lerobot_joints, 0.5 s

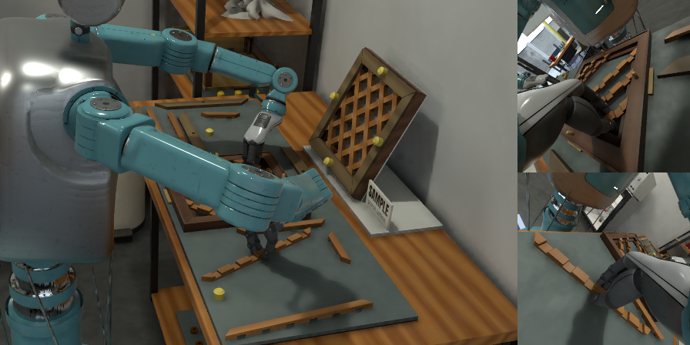R joints 97 59 -109 101 123 -57 -84, 425 -231 27, 0 0 -100, -33 94 0, 15, tips 15 31 125, 21 61 126, 4 61 126. L joints 91 10 -97 36 124 -93 -118, 555 120 36, 0 0 -100, 77 64 0, 11, tips 16 -32 125, 21 -58 126, 4 -59 125. Torso joints 221. Base. Camera -177 -1454 965, 38 79 -48, 92 -39 8
{"right_j1.pos": 96.6, "right_j2.pos": 58.7, "right_j3.pos": -109.2, "right_j4.pos": 101.2, "right_j5.pos": 122.9, "right_j6.pos": -56.9, "right_j7.pos": -84.4, "right_grip.pos": 15, "right_thumb_x.pos": 15.4, "right_thumb_y.pos": 31.3, "right_thumb_z.pos": 124.7, "right_index_x.pos": 20.9, "right_index_y.pos": 60.6, "right_index_z.pos": 126.3, "right_middle_x.pos": 4.5, "right_middle_y.pos": 61.3, "right_middle_z.pos": 125.6, "left_j1.pos": 90.9, "left_j2.pos": 10.4, "left_j3.pos": -97.3, "left_j4.pos": 35.8, "left_j5.pos": 124.4, "left_j6.pos": -92.6, "left_j7.pos": -117.8, "left_grip.pos": 12, "left_thumb_x.pos": 16.0, "left_thumb_y.pos": -32.2, "left_thumb_z.pos": 124.7, "left_index_x.pos": 21.3, "left_index_y.pos": -57.9, "left_index_z.pos": 125.8, "left_middle_x.pos": 4.3, "left_middle_y.pos": -58.9, "left_middle_z.pos": 125.1, "t1.pos": 221.2, "forward.pos": 0.0, "left.pos": 0.0, "turn_left.pos": 0.0}

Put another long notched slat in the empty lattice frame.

{"right_j1.pos": 96.6, "right_j2.pos": 58.8, "right_j3.pos": -109.2, "right_j4.pos": 101.2, "right_j5.pos": 122.8, "right_j6.pos": -56.8, "right_j7.pos": -84.4, "right_grip.pos": 0, "right_thumb_x.pos": 16.1, "right_thumb_y.pos": 46.2, "right_thumb_z.pos": 120.1, "right_index_x.pos": 21.0, "right_index_y.pos": 49.2, "right_index_z.pos": 122.9, "right_middle_x.pos": 4.4, "right_middle_y.pos": 56.3, "right_middle_z.pos": 124.1, "left_j1.pos": 90.9, "left_j2.pos": 9.7, "left_j3.pos": -97.2, "left_j4.pos": 33.9, "left_j5.pos": 124.3, "left_j6.pos": -93.3, "left_j7.pos": -118.7, "left_grip.pos": 11, "left_thumb_x.pos": 16.1, "left_thumb_y.pos": -31.2, "left_thumb_z.pos": 124.7, "left_index_x.pos": 21.3, "left_index_y.pos": -58.2, "left_index_z.pos": 125.0, "left_middle_x.pos": 4.2, "left_middle_y.pos": -60.0, "left_middle_z.pos": 125.1, "t1.pos": 221.1, "forward.pos": 0.1, "left.pos": 0.0, "turn_left.pos": 0.0}
